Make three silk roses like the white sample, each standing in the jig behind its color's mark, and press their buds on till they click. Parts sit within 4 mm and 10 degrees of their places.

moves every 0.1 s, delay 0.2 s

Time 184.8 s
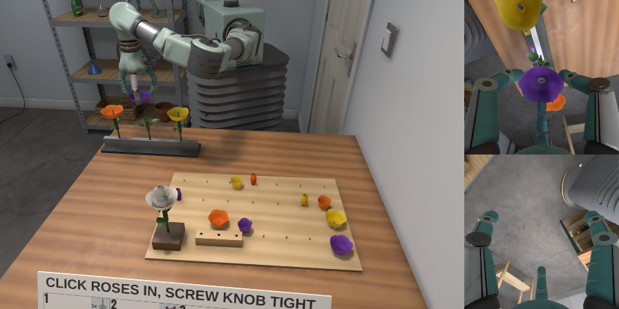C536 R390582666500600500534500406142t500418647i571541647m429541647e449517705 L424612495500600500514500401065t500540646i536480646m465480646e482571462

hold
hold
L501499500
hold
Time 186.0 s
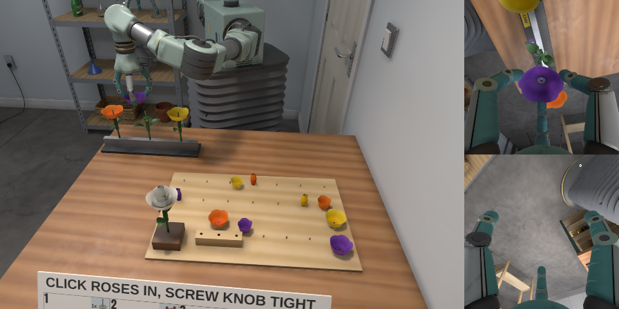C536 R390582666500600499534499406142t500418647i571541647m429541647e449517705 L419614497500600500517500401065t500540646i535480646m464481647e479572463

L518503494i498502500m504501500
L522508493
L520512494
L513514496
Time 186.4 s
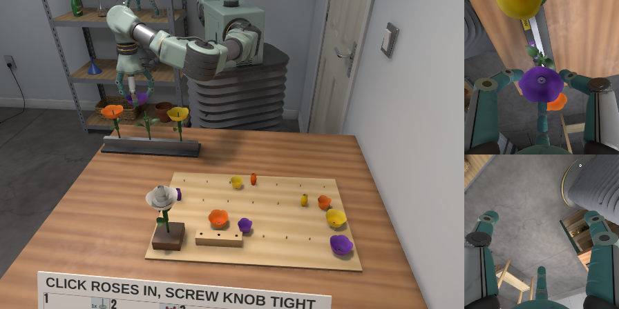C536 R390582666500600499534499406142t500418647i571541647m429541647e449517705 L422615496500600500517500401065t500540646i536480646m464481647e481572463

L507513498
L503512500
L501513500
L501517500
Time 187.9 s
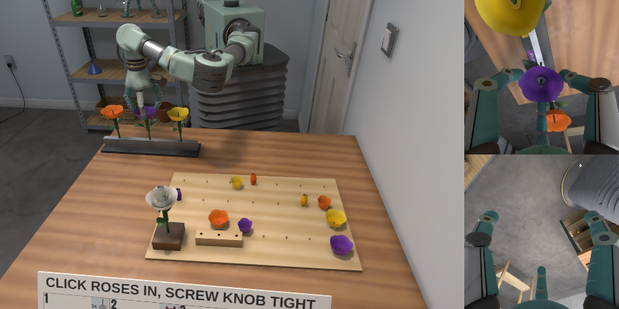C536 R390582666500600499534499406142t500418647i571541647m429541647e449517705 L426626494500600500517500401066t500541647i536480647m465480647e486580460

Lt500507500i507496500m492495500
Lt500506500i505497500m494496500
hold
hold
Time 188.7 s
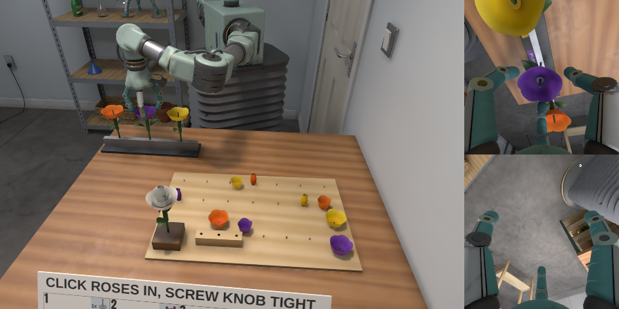C536 R390582666500600499534499406142t500418647i571541647m429541647e449517705 L426626494500600500517500401082t500549646i543476647m457476647e486580460

L515468480500498500500
L525470466500496500500
L533477454500494500500
L538487447500493500500
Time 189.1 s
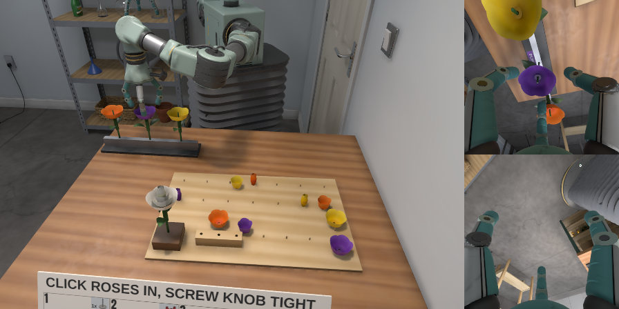C536 R390582666500600499534499406142t500418647i571541647m429541647e449517705 L428619491500600500519500402082t500549646i543475647m457476647e488576460

L540495444500492500500
L540501443500492500500
L540505444500491500500
L540507444500491499500
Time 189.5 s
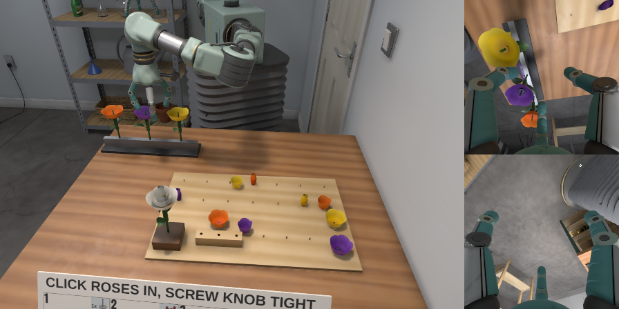C536 R390582666500600499534499406142t500418647i571541647m429541647e449517705 L440615474499600500526500403082t500549646i543475647m457476647e503574457

L540509444500490499500
L540511444499490500500
L540513445499490500500
L540514445499490500500
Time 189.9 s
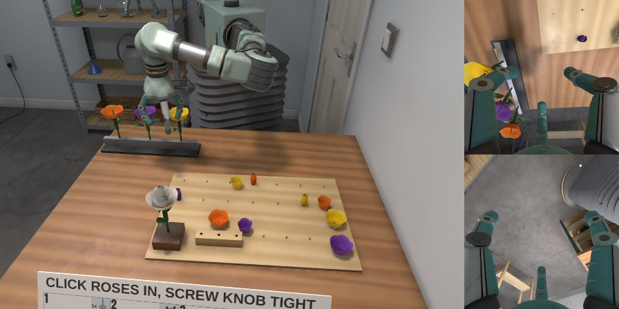C536 R390582666500600499534499406142t500418647i571541647m429541647e449517705 L452618456500600501536501407082t500549646i543475647m457476647e519576456

L539515446499490500500
L539517446499490500500
L538518446499490500500
L538520447500490500500
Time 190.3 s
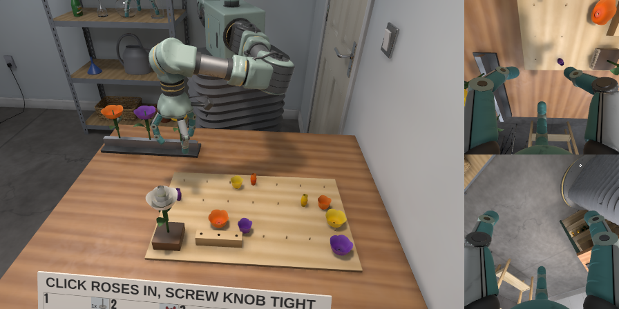C536 R390581666500600499534500406142t500418647i571541647m429541647e449517705 L465623438500600501546501411082t500549646i543475647m457476647e530579457

L538521447500490500500
L538524448499491500500
L537526448499492500500
L535529451499493500500
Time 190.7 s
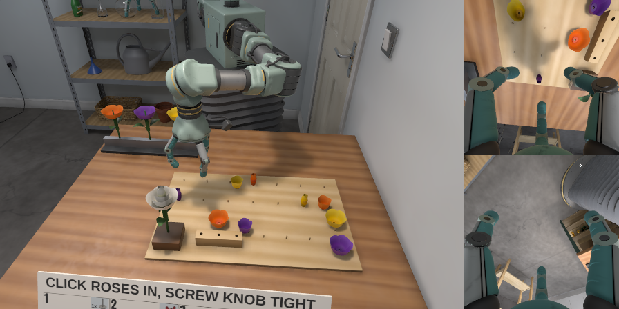C536 R390581666500600500534500406142t500418647i571541647m429541647e449517705 L477630421500600501556501417082t500549646i543475647m457476647e535581458

L532532455499494500500
L526532464499495500500
L519528476499496500500
L511520487
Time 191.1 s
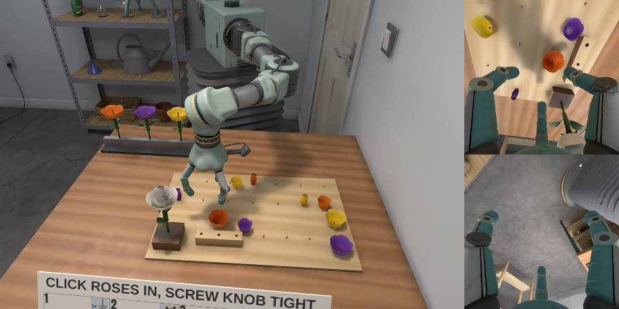C536 R390581666500600500534500406142t500418647i571541647m429541647e449517705 L488640405500600501562501421082t500549646i543475647m457476647e535582457

L505511495
hold
hold
hold
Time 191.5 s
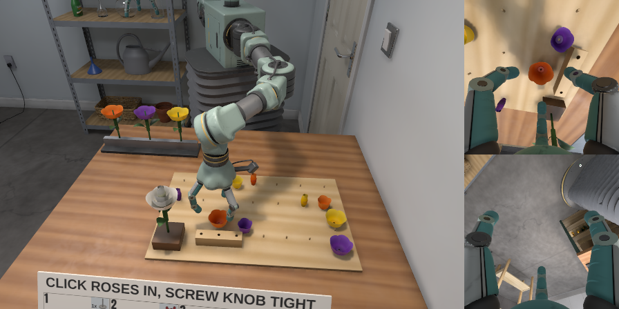C536 R390581666500600500534500406142t500418647i571541647m429541647e449517705 L492647400500600501564501423082t500549646i543475647m457476647e533584457

hold
hold
hold
L500497502
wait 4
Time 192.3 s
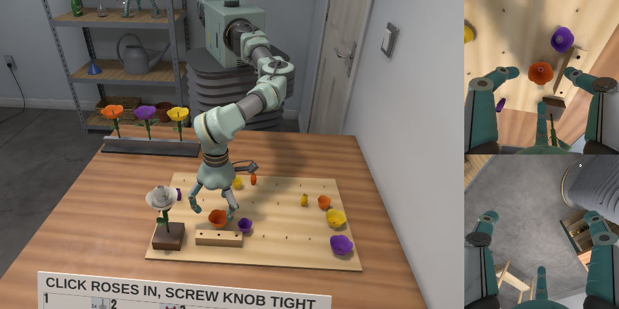C536 R390581666500600500534500406142t500418647i571541647m429541647e449517705 L491647400500600500564500423082t500549646i543475647m457476647e533584457

L502505503t500495500i496503500m504502499
L503512504
L503520504t500495500i496503500m505502500
L502523503t500495500i496502500m505502500
L501521502t500495500i495502500m504502500
L500516502t500498500i497501500m502501500
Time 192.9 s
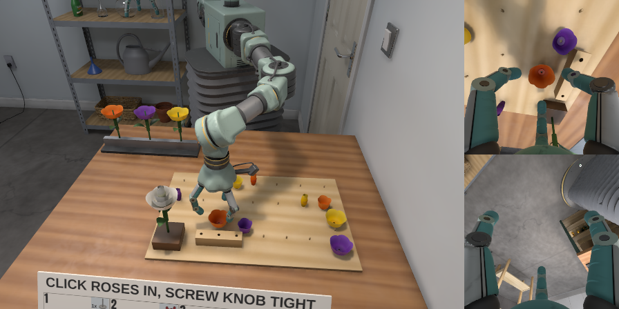C536 R390581666500600500534500406142t500418647i571541647m429541647e449517705 L492649400500600500564500423075t500545647i540477647m460477646e533584457

L500509501t500497499i496502499m504502499
Lt500498500m502501500
Lt500497500i496502500m504502500
Lt500501501i500500501m500500501
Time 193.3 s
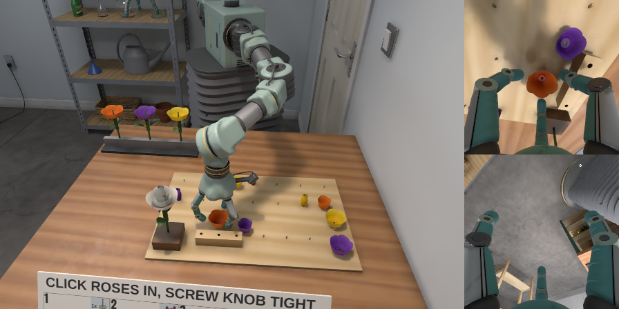C536 R390581666500600500534500406142t500418647i571541647m429541647e449517705 L492656401500600500564500423066t500540646i535479647m464479646e533585457

hold
Li502499500
Lt500494500i495503500m505503500
Lt500494500i495503500
Lt500494500
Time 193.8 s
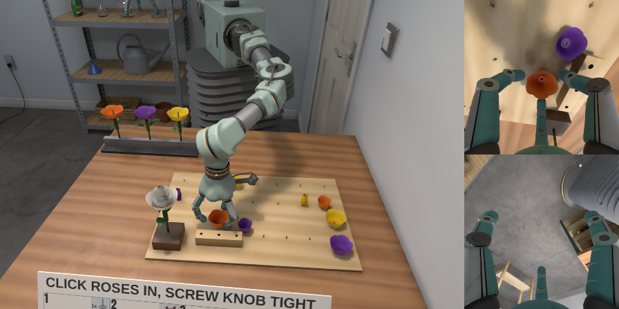C536 R390581666500600500534500406142t500418647i571541647m429541647e449517705 L492657401500600500564500423063t500540647i534480647m466480647e533586457

Lt500494500i495503500m505503500
Lt500494500i495503500m505503500
Lt500497500i498501500m505503500
Lt500497498i496503498m504502498
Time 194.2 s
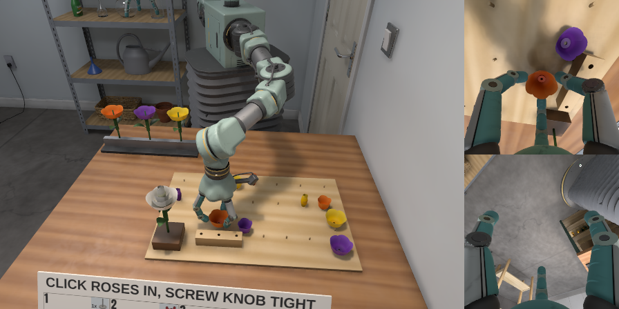C536 R390581666500600500534500406142t500418647i571541647m429541647e449517705 L492657401500600500564500423050t500532647i529483647m471483647e533586457

Lt500496498i494504498m505503498
L501493502
L500484502i495503498
L496470506
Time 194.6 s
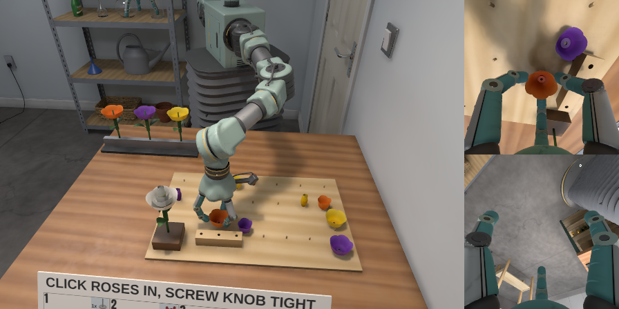C536 R390581666500600500534500406142t500418647i571541647m429541647e449517705 L492657401500600500564500423048t500531647i528484647m472484647e533586457

L488458513
L479452522
L470452531
L463456538
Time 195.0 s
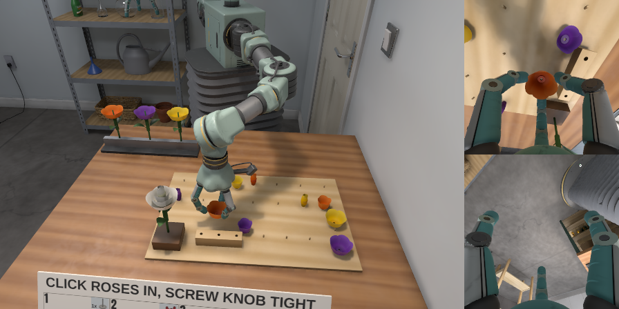C536 R390581666500600500534500406142t500418647i571541647m429541647e449517705 L490648403499600500564501423048t500531647i528484646m472484647e534584457

L459461542
L456466545
Re499500499 L455469546e480491497
L453472547
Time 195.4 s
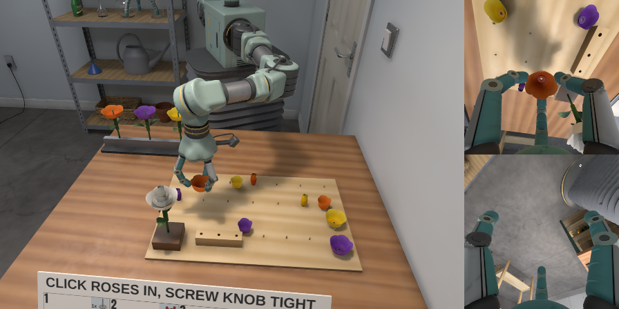C536 R390581666500600500534500406142t500418647i571541647m429541647e449517705 L478634414500600500564500423048t500531647i528484646m472484647e534582457

L453474547
L453476548
L453479548
L453480549
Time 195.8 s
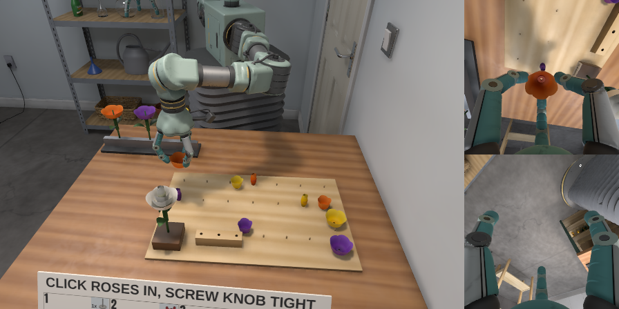C536 R390582666500600500534500406142t500418647i571541647m429541647e449517705 L463626428500600500564500423048t500531647i528484646m472484647e528580456

L452481549500500500500
L452482549
L451484549
L452485549
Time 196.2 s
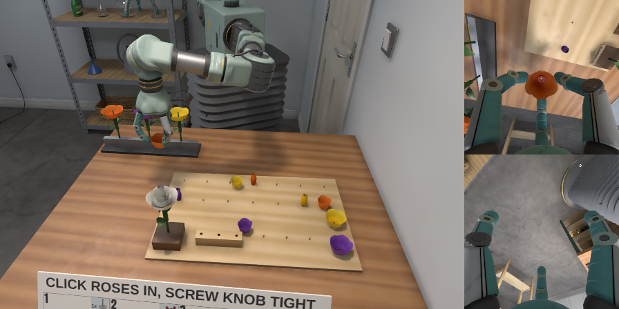C536 R390581666500600500534500406142t500418647i571541647m429541647e449517705 L447620444500600500564500423048t500531647i528484646m472484647e517577456

L451486549
L452487549
L451488549
L451489549
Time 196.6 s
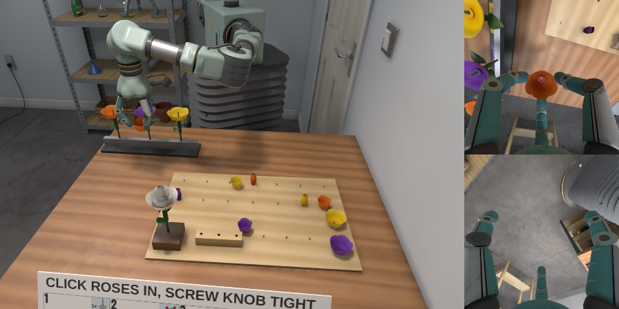C536 R390582666500600500534500406142t500418647i571541647m429541647e449517705 L431615459500600500564500423048t500531647i528484646m472484647e502574457

L451490550
L451491550
L451492550
L452494548
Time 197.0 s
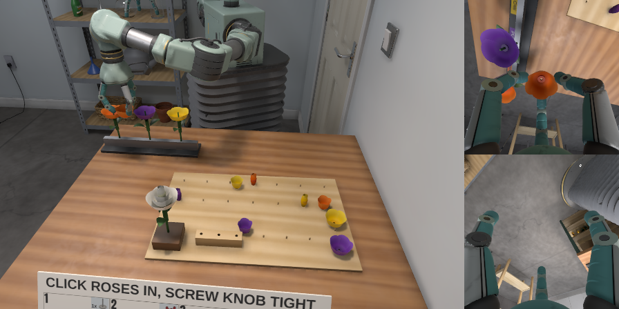C536 R390582666500600500534500406142t500418647i571541647m429541647e449517705 L415612474500600500564500423048t500531647i528484646m472484647e484572461

L454497547
L460501541
L470505532
L481506520
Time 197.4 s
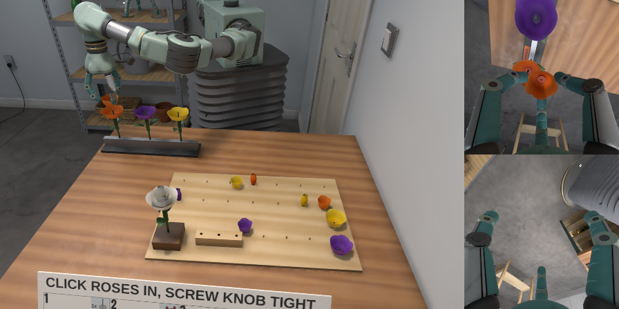C536 R390582666500600500534500406142t500418647i571541647m429541647e449517705 L399611490500600500564500423048t500531647i528484646m472484647e467570470

hold
hold
L500499500
hold
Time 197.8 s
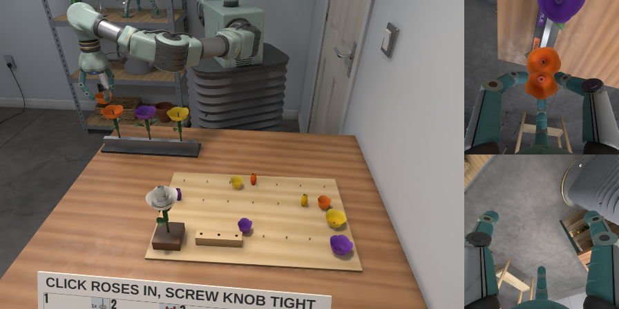C536 R390582666500600499534499406142t500418647i571541647m429541647e450517705 L392613497500600500564500423048t500531647i528484646m472484647e458570476

hold
L509501499
L516504499
L519508498
L516512499
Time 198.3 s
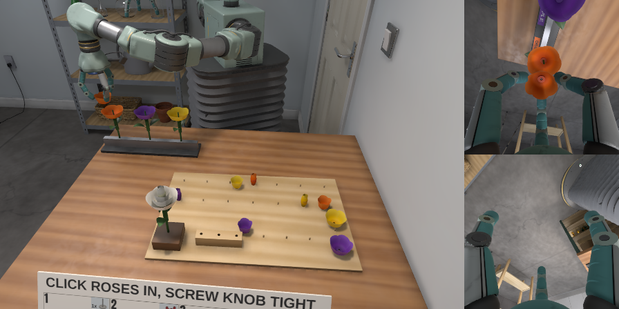C536 R390582666500600499534499406142t500418647i571541647m429541647e450517705 L392613497500600500564500423048t500531647i528484646m472484647e458571476

L510513499
L505513500
L502511500
L501511501
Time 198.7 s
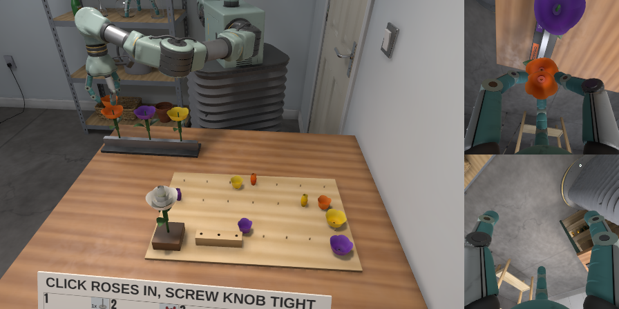C536 R390582666500600499534499406142t500418647i571541647m429541647e450517705 L397616496500600500564500423048t500531647i528484646m472484647e462574473

L501511502
L500512504
L500509503
L500505502i496502499m505502498
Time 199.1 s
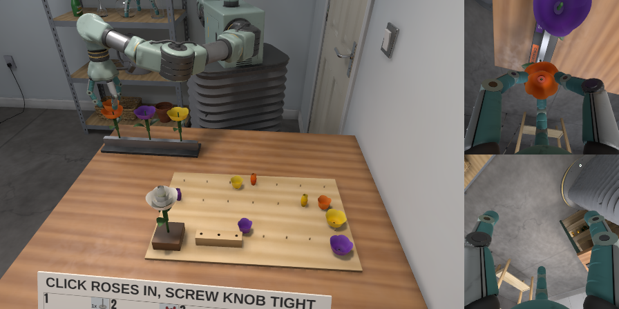C536 R390582666500600499534499406142t500418647i571541647m429541647e449517705 L398620496500600500564500423048t500531647i528484646m472484647e462576472

hold
hold
hold
hold
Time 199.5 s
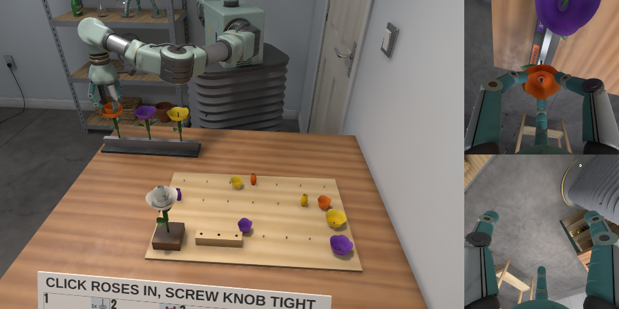C536 R390582666500600499534499406142t500418647i571541647m429541647e450517705 L397623497500600500564500423048t500531647i528484646m473484646e462578472

hold
hold
L502500499
hold
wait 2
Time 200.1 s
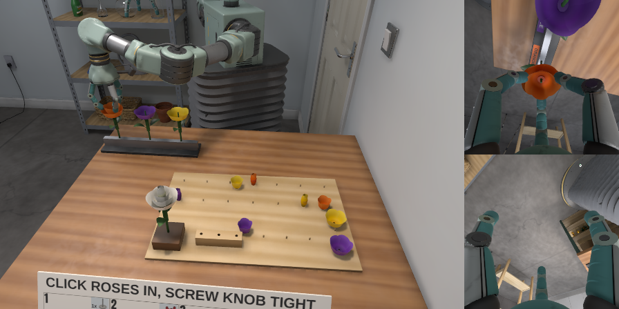C536 R390582666500600499534499406142t500418647i571541647m429541647e450517705 L397623497500600500564500423048t500531646i528484646m473484646e462578472

hold
Lt500498499i496502499m503501499
Lt500499500i499501500m501500500
Lt500501500i501500500m499500500
Lt500502500i502499500m498499500
Lt500504500i503498500m497498500
